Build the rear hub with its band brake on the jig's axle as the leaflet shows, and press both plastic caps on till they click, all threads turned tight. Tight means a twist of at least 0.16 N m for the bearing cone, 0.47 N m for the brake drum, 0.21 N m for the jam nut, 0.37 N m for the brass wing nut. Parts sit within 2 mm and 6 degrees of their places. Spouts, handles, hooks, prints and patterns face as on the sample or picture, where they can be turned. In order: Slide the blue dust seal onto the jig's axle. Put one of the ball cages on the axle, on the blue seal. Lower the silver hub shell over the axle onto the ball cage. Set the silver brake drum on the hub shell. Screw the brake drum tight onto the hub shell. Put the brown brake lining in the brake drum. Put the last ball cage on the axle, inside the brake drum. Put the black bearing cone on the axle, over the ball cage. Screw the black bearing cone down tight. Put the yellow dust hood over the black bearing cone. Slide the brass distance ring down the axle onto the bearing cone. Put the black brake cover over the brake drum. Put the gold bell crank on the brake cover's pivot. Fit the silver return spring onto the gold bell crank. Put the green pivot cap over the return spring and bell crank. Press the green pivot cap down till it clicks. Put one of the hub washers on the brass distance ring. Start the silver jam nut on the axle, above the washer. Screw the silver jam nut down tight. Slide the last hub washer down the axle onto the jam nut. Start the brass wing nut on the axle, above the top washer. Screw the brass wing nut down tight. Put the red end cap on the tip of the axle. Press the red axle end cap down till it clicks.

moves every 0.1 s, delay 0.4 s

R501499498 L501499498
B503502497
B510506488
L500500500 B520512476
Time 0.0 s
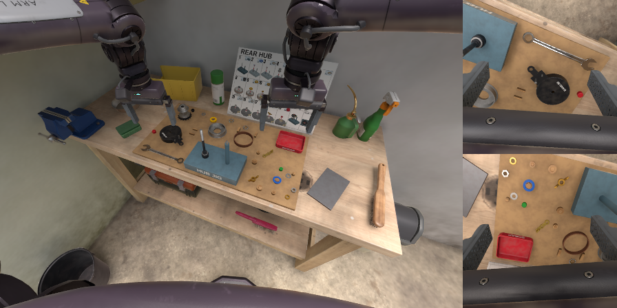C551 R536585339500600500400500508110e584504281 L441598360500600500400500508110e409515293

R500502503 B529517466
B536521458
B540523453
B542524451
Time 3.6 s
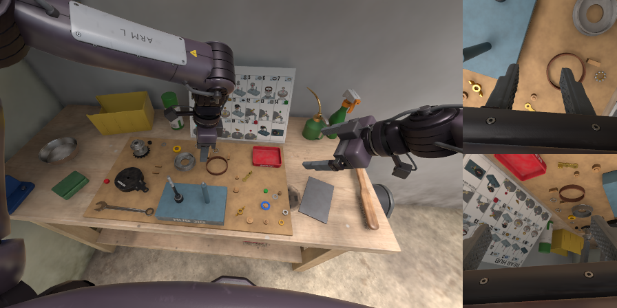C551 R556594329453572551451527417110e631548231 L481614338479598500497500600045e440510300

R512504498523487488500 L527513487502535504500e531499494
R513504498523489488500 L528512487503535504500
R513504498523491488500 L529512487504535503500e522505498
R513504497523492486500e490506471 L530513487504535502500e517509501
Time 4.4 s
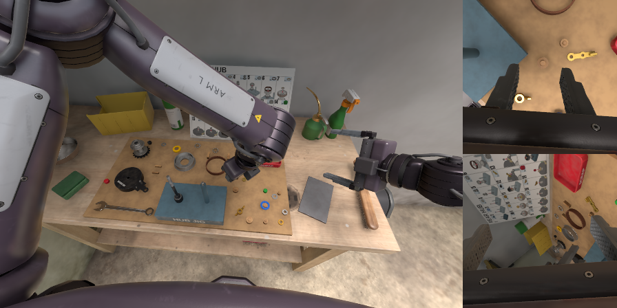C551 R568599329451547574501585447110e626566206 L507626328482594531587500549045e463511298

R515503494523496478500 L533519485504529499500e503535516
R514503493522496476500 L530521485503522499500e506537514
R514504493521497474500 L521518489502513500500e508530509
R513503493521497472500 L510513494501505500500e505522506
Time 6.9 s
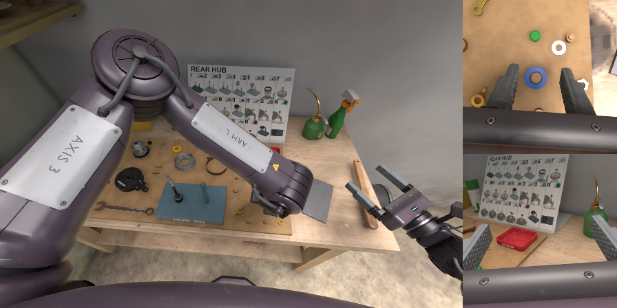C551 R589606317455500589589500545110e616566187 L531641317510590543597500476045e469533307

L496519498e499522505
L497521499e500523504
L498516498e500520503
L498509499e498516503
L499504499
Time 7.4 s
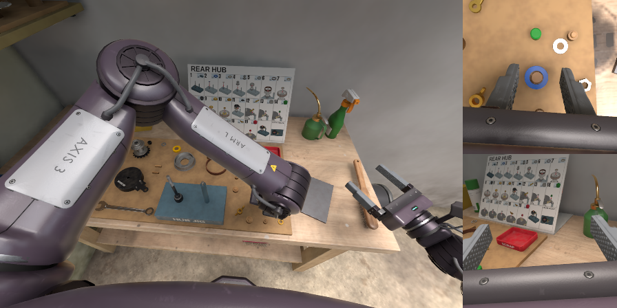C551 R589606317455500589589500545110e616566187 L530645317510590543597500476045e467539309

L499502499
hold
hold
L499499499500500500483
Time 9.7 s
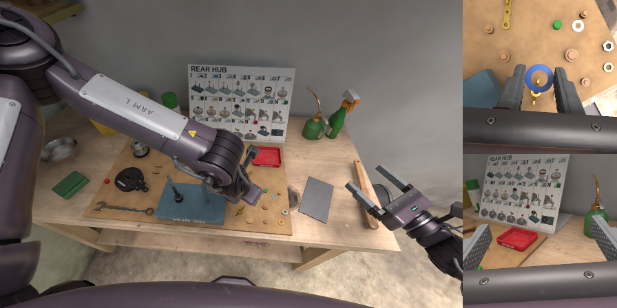C551 R589606317455500589589500545110e617565187 L509625317531589532570501429031e424524305

L455471498500535500500
L452474499500535501500e468510468
L448481499499535501500e477510476
L446490500499534501500e485510485
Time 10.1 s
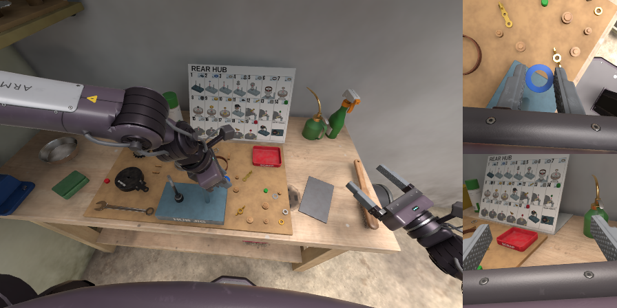C551 R590606317455500589589500545110e617565187 L492609317543590512524501403031e395522287

L449499500499527501500e489511491
L457507500499518501500e493511496
L471512500499510501500e496508499
L485512500
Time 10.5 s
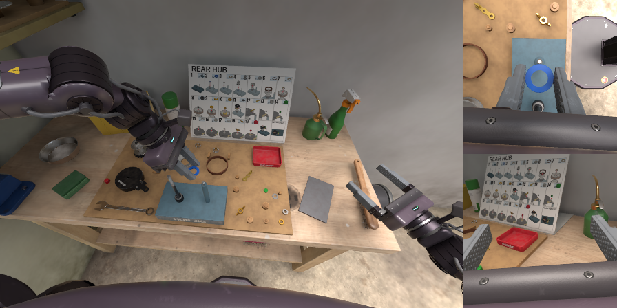C551 R590606317455500589589500545110e617565187 L471601317544589489472502404031e383527275

L494508499
hold
hold
hold
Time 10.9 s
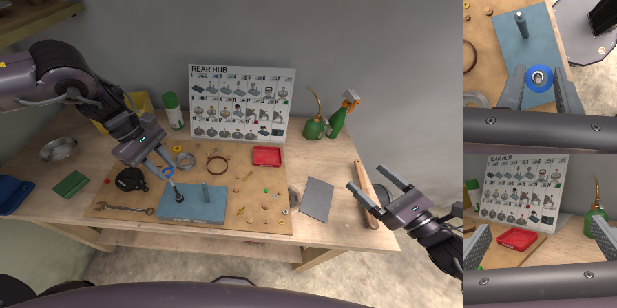C551 R590606317455500589589500545110e617565187 L459604317541589481455501411031e381531273

L500503500
L501506501
L500507501
L500506500
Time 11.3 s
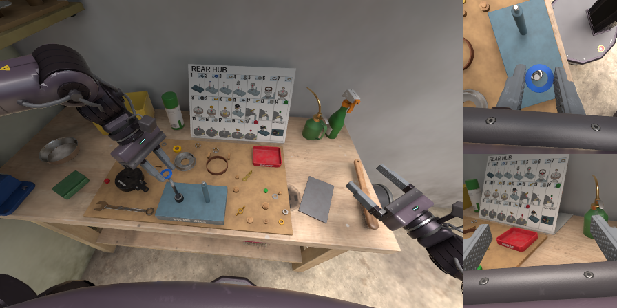C551 R590606317455500589589500545110e617565187 L458605317540589481456501410031e381532273

L500505499
L499505499
L499509499
L499513499
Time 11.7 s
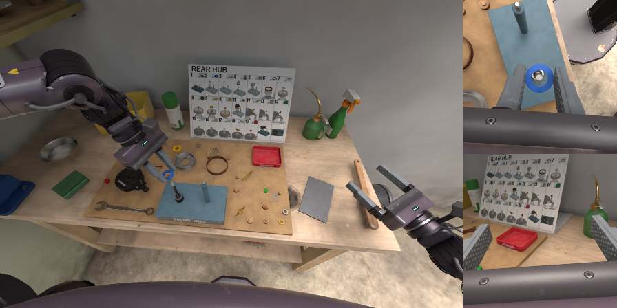C551 R590606317455500589589500545110e617565187 L458608318540589481456501410031e381532274

L499520499e500510505
L500527499e499513506
L500531499
L499531499
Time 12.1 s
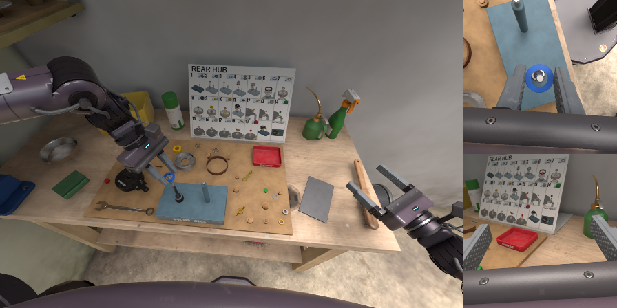C551 R590606317455500589589500545110e617565187 L458612318540589481456501410031e381533275

L499531499
L499529499
L499522499
L500515499
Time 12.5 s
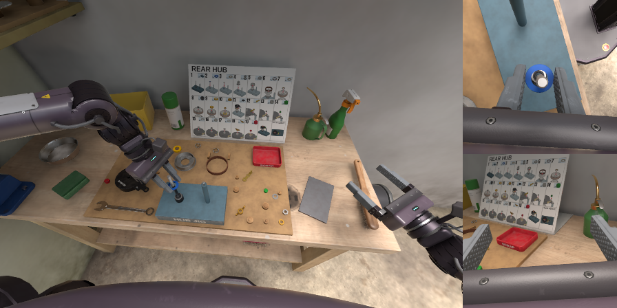C551 R590606317455500589589500545110e617565187 L458625318540589481456501410031e382539278

L500509499
L499506499
L499505499e501505502
L500504499e501507502
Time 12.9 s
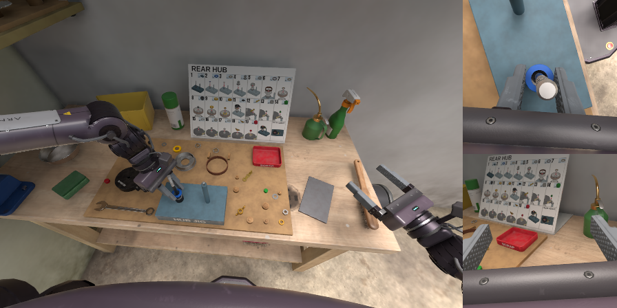C551 R590606317455500589589500545110e617565187 L458636318540589481456501410031e383542281

L499502499e501506501
hold
hold
L499501499501500500507
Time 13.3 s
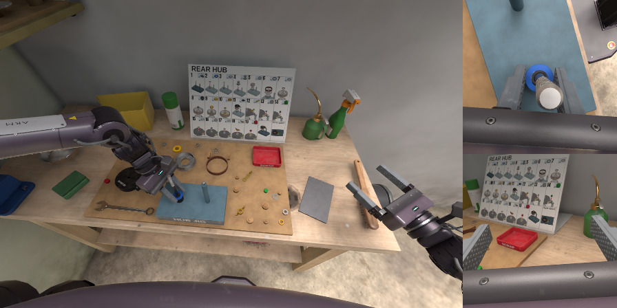C551 R590606317455500589589500545110e617565187 L458638318540589481456501410031e383544281

L499502499501500500512
hold
hold
hold
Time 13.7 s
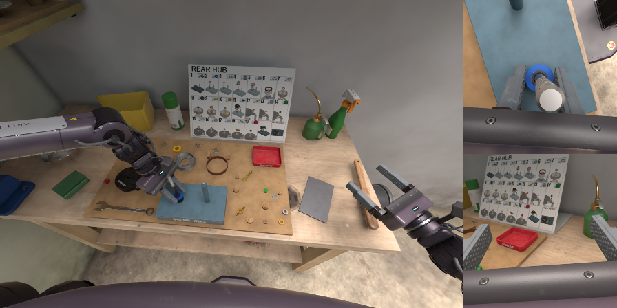C551 R590606317455500589589500545110e617565187 L458639318540590481456501410031e383545281

hold
L500499499
hold
hold
hold
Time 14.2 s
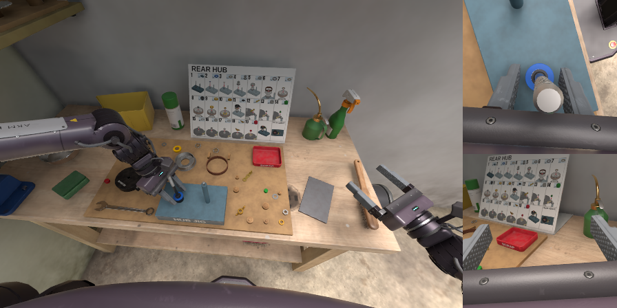C551 R590606317455500589589500545110e617565187 L458639318540590481456501410043e383545281

L500493499
L500485499
L500474499
L499465499
L500455501
L500449503
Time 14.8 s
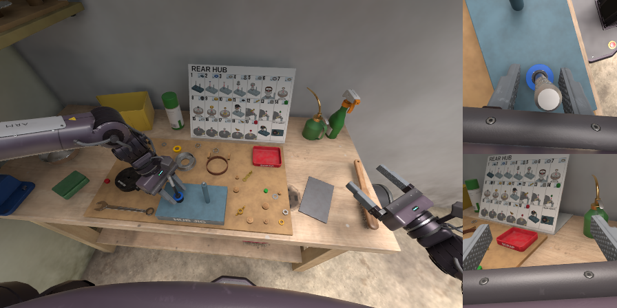C551 R590606317455500589589500545110e617565187 L458636318540590482456502410043e382544280

L501448508e503481499
L501451516499498500500e508479505
L503464530499493500500
L504480542500488500500
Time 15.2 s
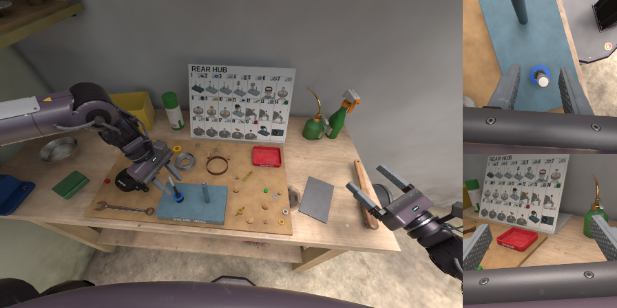C551 R590606317455500589589500545110e617565187 L458617319540590482456502410043e381539276

L504498548500484500500
L503512551500482500500
L503520551500482500500
L503524549500482500500
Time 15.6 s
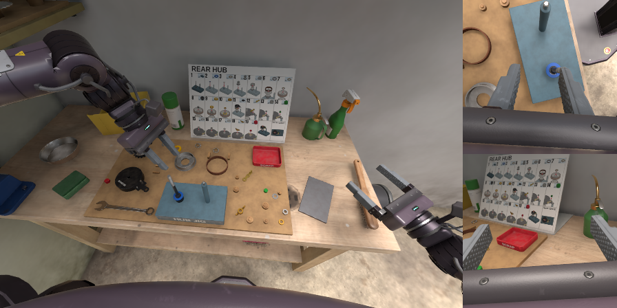C551 R590606317455500589589500545110e617566187 L460602331542590485465501406043e385532281

L503527547501482500500
L503530546501481500500
L502531546501481500500
L502533545501481500500
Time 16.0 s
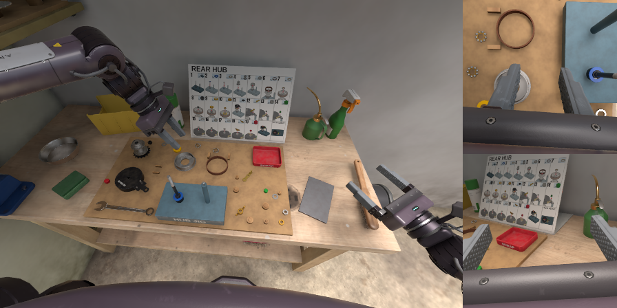C551 R590606317455500589589500545110e617565187 L462609353544590496491500400043e393535291

L502536541501482500500
L501540535501482500500
L503542523501485501500
L505542512501489501500
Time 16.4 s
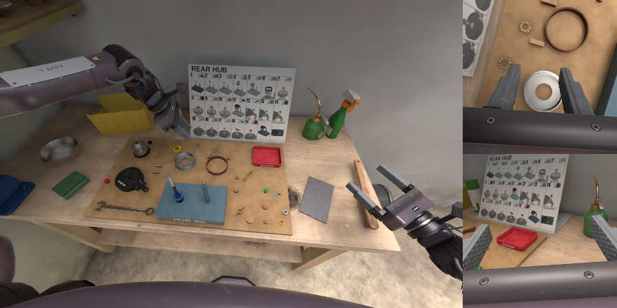C551 R590606317455500589589500545110e617565187 L463622374544590508519500402043e402542300

L504532505501494500500
L501520501
L500509500501499500500
hold
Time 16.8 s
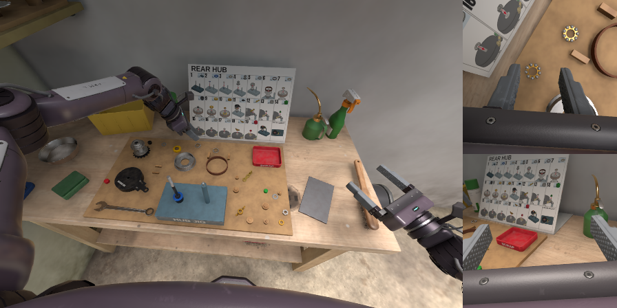C551 R590606317455500589589500545110e617565186 L465640385540590517540500408043e410552305

hold
hold
L498504499
L496510500
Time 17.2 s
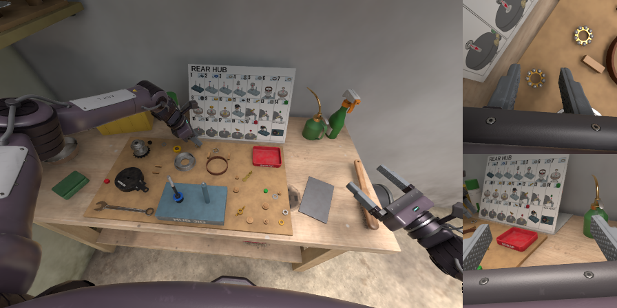C551 R590606317455500589589500545110e617565187 L466645386540590519542501409043e412555306

L497514501
L498514501
L499511499
L499507499
hold
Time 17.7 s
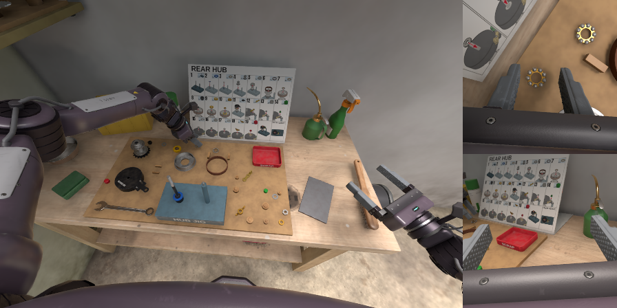C551 R590606317455500589589500545110e617565187 L465649386540590519542501409043e413557306

L499501499
L499500498499500499483
hold
L499499499500500500500
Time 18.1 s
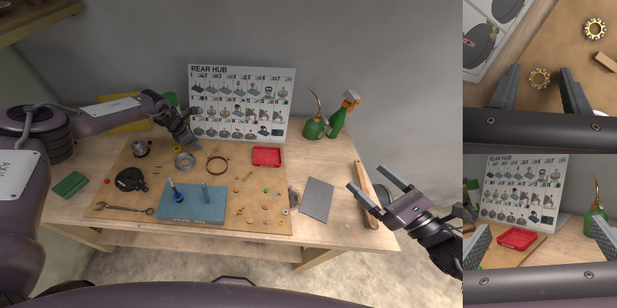C551 R590606317455500589589500545110e617565187 L465653387540590519542501409043e414559307

hold
hold
hold
hold
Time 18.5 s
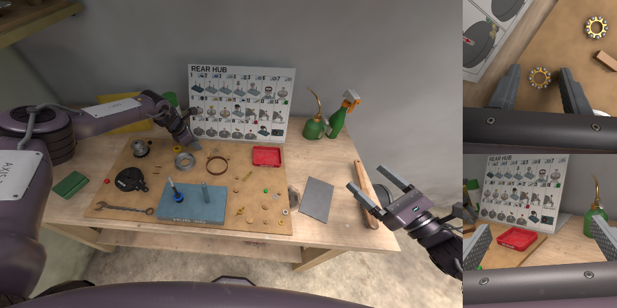C551 R590606317455500589589500545110e617565187 L465653387540590518542499409037e414560307

hold
L499494498500500500497
L499487495
L499478487500502500500
L497471477500505500500e479479491
L496467468500510500500
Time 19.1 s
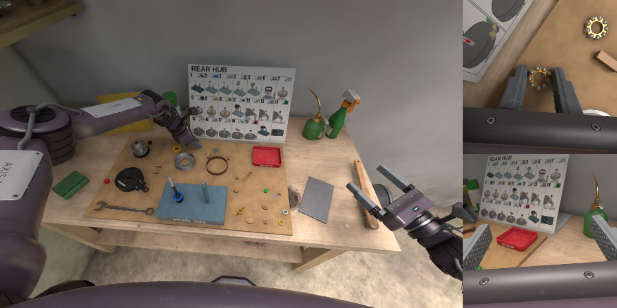C551 R590606317455500589589500545110e617565187 L465653386540590518542500409028e414559307

L496466461500515500500
L496467458500517500500
L496468458499518500500
L496468458499518500500
